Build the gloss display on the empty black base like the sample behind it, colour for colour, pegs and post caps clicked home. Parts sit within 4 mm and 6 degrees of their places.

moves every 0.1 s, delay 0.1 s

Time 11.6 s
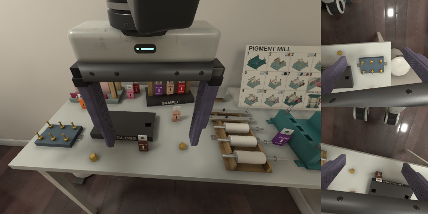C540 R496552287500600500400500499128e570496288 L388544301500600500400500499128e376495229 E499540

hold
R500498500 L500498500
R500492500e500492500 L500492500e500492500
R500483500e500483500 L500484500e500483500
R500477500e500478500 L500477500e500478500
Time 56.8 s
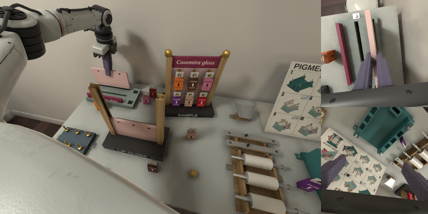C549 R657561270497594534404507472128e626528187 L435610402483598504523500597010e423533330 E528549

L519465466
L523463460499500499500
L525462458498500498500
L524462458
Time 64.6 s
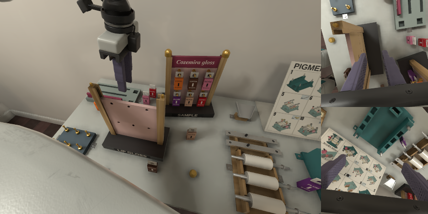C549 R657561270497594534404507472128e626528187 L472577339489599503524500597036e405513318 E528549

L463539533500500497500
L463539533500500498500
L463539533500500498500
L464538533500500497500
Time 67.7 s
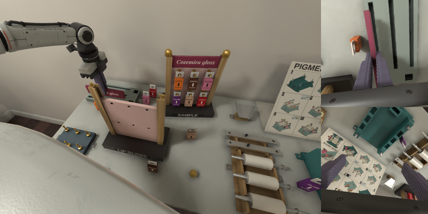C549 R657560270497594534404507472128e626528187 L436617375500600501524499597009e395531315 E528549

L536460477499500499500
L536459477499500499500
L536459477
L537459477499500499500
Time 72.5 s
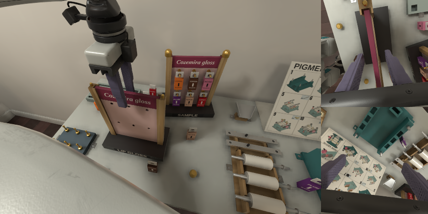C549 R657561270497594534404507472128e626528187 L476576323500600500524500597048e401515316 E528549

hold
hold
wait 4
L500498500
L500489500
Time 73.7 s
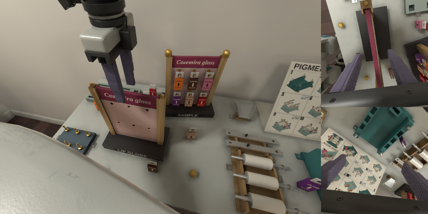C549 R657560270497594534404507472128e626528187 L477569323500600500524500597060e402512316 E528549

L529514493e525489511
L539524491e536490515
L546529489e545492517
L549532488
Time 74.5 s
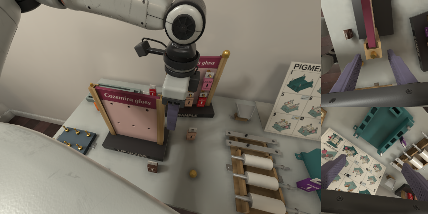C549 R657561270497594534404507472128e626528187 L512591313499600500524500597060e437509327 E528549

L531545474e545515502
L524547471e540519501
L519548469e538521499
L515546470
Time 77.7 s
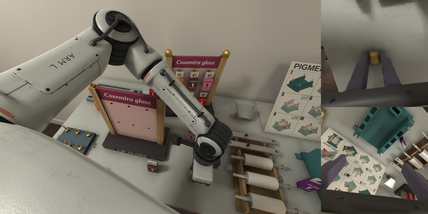C549 R657561270497594534404507472128e626528187 L530639288500600500524500597025e476533325 E528549

L498473502
L493460507
L488452511e475469505
L485446515e468465504
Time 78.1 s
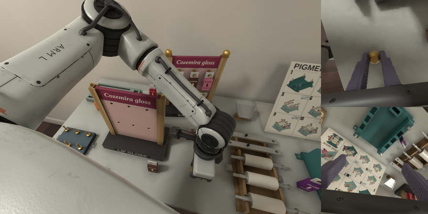C549 R657561270497594534404507472128e626528187 L528629290500600500524499597025e472527326 E528549

L483443517e464467502
L483442517e464470499
L482442518e463473497
L482442518e465476495
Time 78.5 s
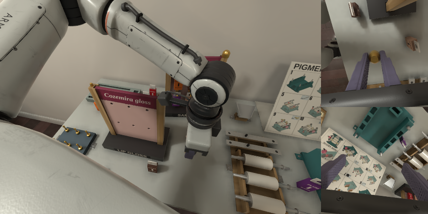C549 R657561270497594534404507472128e626528187 L521604297501600500524499597025e456513327 E528549

L482442518e467479493
L482443519e469481491
L480446520e470485491
L478454522e472490492
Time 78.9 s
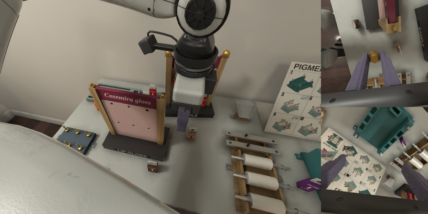C549 R657561270497594534404507472128e626528187 L514581304501600500524500597025e441503325 E528549

L476466524e474496494
L479482522e478502497
L484495517e484504499
L492501509e492502499
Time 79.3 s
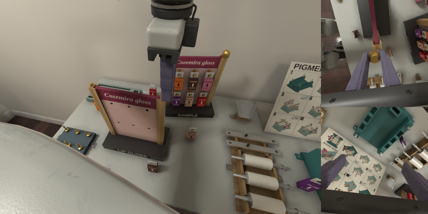C549 R657561270497594534404507472128e626528187 L505563314501600500524500597025e429501322 E528549

L498501503
hold
L500500500
L500501500
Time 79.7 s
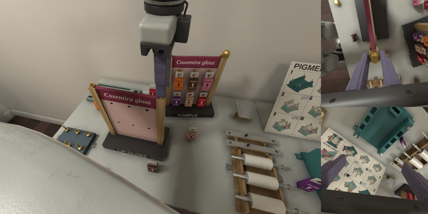C549 R657561270497594534404507472128e626528187 L501563317500600500524500597025e427502322 E528549

L501506499
L502511498
L502512499
L501511500
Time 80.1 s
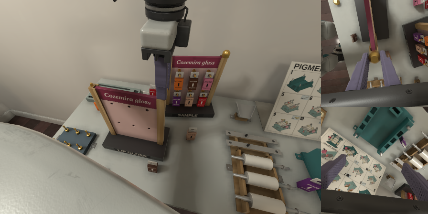C549 R657561270497594534404507472128e626528187 L502565317500600500524500597025e427502322 E528549

L500510500
L499510500
L499514501
L499516502
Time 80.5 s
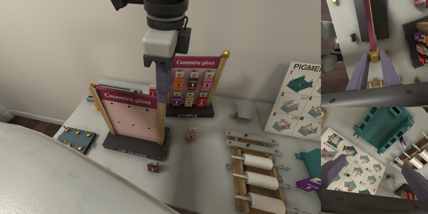C549 R657561271497594534404507472128e626528188 L502568317501600501523499597025e427504323 E528549

L498515501
hold
L499508500
L499503500
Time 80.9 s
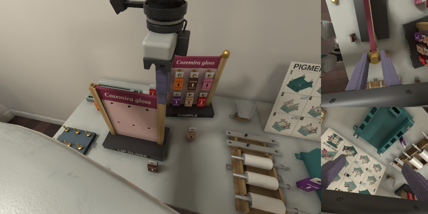C549 R657561270497594534404507472128e626528188 L502569317501600501523499597026e427504324 E528549

L499500500
L499498499
hold
L500498499
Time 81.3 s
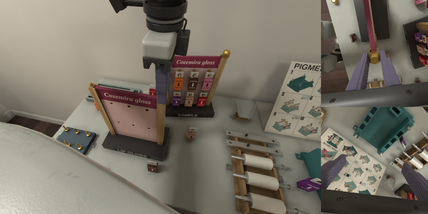C549 R657560270497594534404507472128e626528187 L502569317500600500523499597025e427504323 E528549

hold
hold
L500499500499500500527
hold
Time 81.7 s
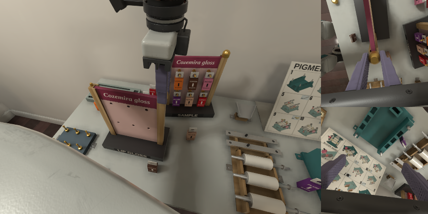C549 R657560270497594534404507472128e626528187 L502569317500600501524499597025e427504323 E528549

hold
hold
hold
hold
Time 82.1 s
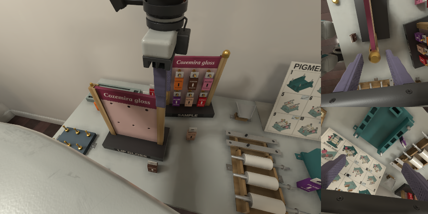C549 R657561270497594534404507472128e626528187 L502568317500600500524500597052e427504323 E528549

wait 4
L500498500
L500489500
L500479500e501489495
L500477499
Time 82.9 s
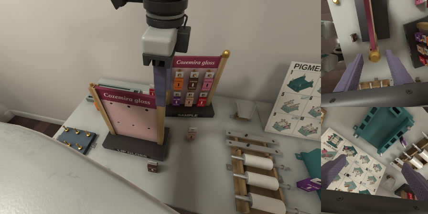C549 R657561270497594534404507472128e626528187 L502566317500600500523500597052e427503323 E528549

L500481500
L500489500
hold
L500500500
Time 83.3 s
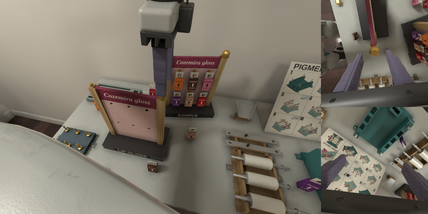C549 R657561270497594534404507472128e626528187 L502558317500600500524500597052e427500321 E528549

hold
B500500501
B496500507
B490500519
R499499500 B482499533
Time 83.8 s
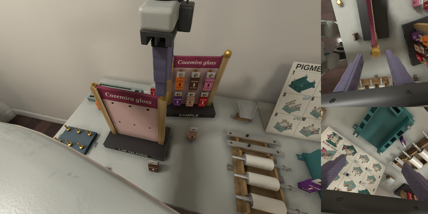C549 R657561270497594534404507472128e626528186 L502559317500600500523500597052e428500322 E528549

B476499546
R499499500 L498500499 B471499557
R499500501 B467498565
B463498570
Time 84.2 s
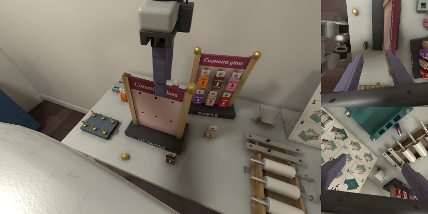C549 R657561271496594534404507472128e626528185 L502559317500600500524500597052e431500324 E528549

B462498572
R500499499 B463497572
B465497569
B468498563
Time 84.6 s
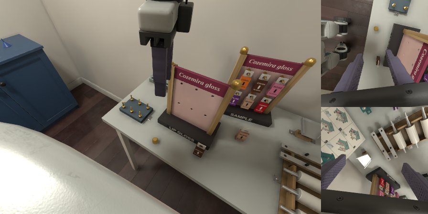C549 R657561271497594534404507472128e627528186 L502559317501600500524500597052e431500325 E528549

B472499554
B477499544
R501501499 L501500501 B483499532
B491500518
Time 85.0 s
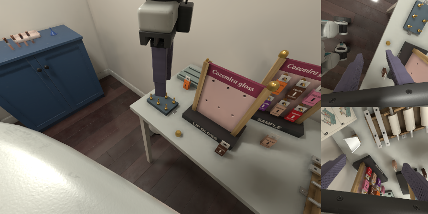C549 R657560271497594534404507472128e627528187 L502559317501600500524500597052e429500323 E528549

hold
R501501500 L502501501
hold
hold
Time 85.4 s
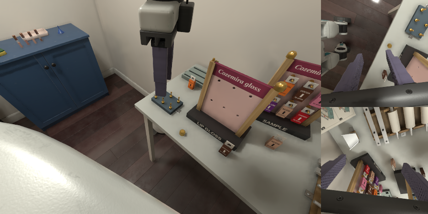C549 R657561270497594534404507472128e626528187 L502559317500600500524500597052e427500321 E528549

hold
hold
L500500500
hold
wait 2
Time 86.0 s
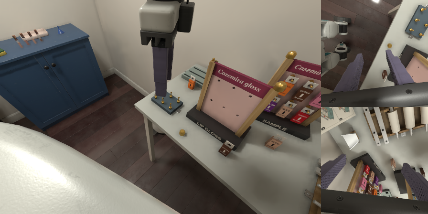C549 R657561270497594534404507472128e626528187 L502559317500600500524500597052e427500321 E528549

L504511502500498499508
L508524505500495497500
L512538509500492496500
L516547511500491495500e503518509
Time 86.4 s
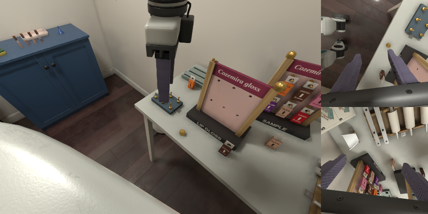C549 R657561270497594534404507472128e626528187 L505566318503600500518500598060e428502323 E528549

L518553512500490494500e504519509
L519555512500489493500e505523510
L519556512501488493500e507524510
L519557513501488493500e509525509
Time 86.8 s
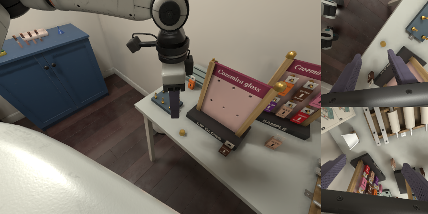C549 R657561270497594534404507472128e626528187 L511586323510599500505499600060e430511327 E528549

L519557513501488493500e511525508
L519556513500489493500
L517551513500490494500
L515546512501490494500
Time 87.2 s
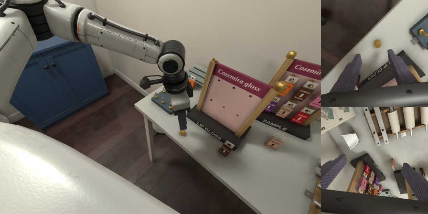C549 R657561270497594534404507472128e626528187 L521614329520598503485500599060e435523331 E528549

L512534508501492495500
L508522505501495497500
L504511503
hold
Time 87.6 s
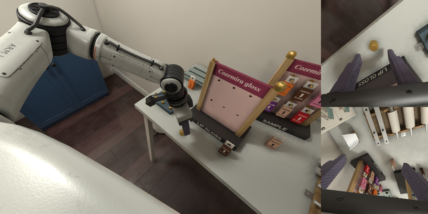C549 R657561270497594534404507472128e626528187 L525627331525597506475500597060e439532332 E528549

hold
hold
hold
L500512500e504503500
Re500499500 L500523500
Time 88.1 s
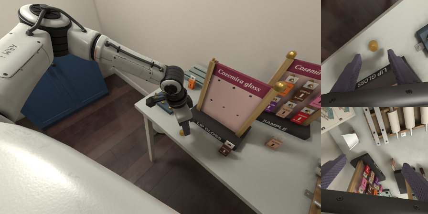C549 R657561270497594534404507472128e626528187 L525628332525597507475500597060e439532332 E528549

L501525500
L501521500
L499515499
hold
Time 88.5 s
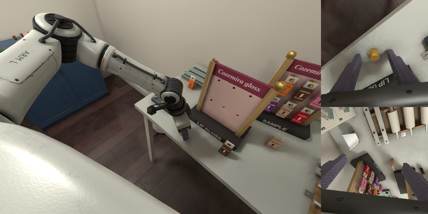C549 R657561270497594534404507472128e626528187 L525638331525597506475500597060e442537332 E528549

hold
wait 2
L500500500500500500460
L500500500500500500460
L500500500500500500460
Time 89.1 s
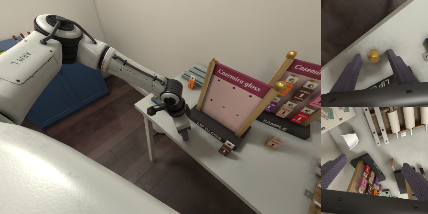C549 R657561270497594534404507472128e626528187 L525639331525597506475500597057e443537332 E528549

L500500500500500500460
L500500500500500500475
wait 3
L500489500
L501476501
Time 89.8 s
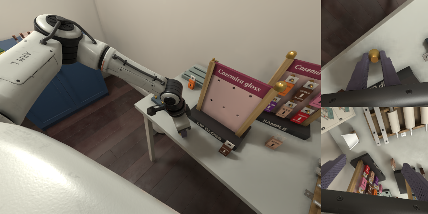C549 R657561270497594534404507472128e626528187 L525639331525597506475500597025e443537332 E528549

L504465506
L507458510
L510452514
L512449517e503478498
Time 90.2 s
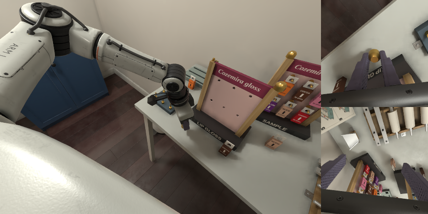C549 R657561270497594534404507472128e626528187 L527625334525597507475500597025e440531332 E528549

L513447518e505477497
L514447517e506477496
L513448517e509480496
L513447518e511481496
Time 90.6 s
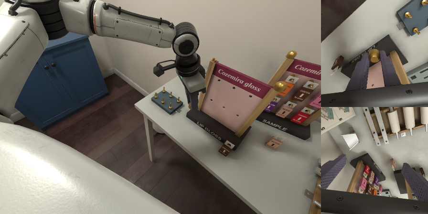C549 R657561270497594534404507472128e626528187 L532604341525597506475500597025e442521331 E528549

L513447518e513482495
L513448518500500500500e516482494
L513451519e520484494
L514454519e522485493
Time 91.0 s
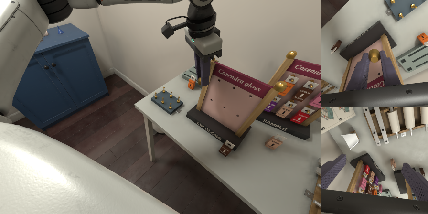C549 R657561270497594534404507472128e626528187 L538578349525597506475500597025e448513329 E528549

L515467521e526490493
L517480523
L515493522
L512500517
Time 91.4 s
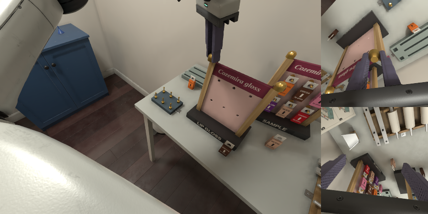C549 R657561270497594534404507472128e626528187 L545563358525597506476501597025e460509326 E528549

L506501510
hold
hold
hold
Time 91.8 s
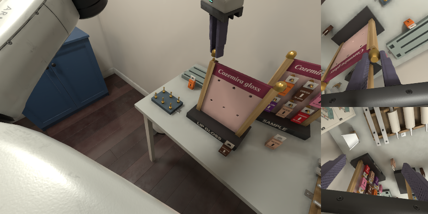C549 R657561270497594534404507472128e626528187 L548563363525597506476500597025e466510324 E528549

hold
hold
L501506500
L501511500
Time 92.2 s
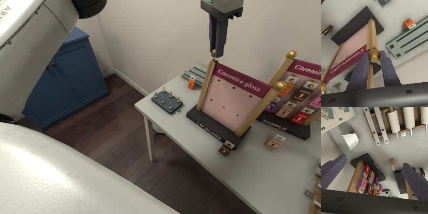C549 R657561270497594534404507472128e626528187 L548563363525597506475500597025e466510324 E528549

L501513501
L500511500
L500510500
L499511501
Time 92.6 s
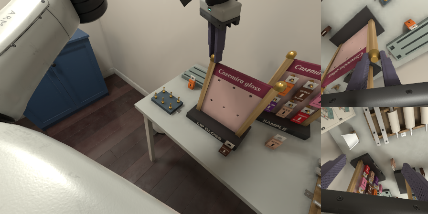C549 R657561270497594534404507472128e626528187 L549567363525596507475500597025e465513325 E528549

L499515501
L499518501
hold
hold
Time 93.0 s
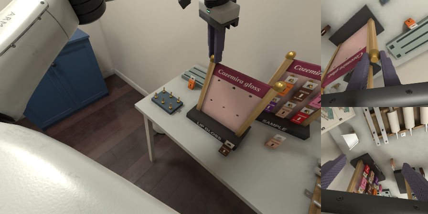C549 R657561271497594534404507472128e626528188 L549568364527596507475499597025e464513327 E528549

L499513501
L499509501
L500505500
L500503500
L500502500
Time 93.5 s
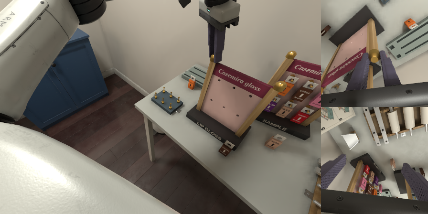C549 R657561270497594534404507472128e626528187 L549567363526596507475500597025e464513326 E528549

hold
L499502499
hold
hold
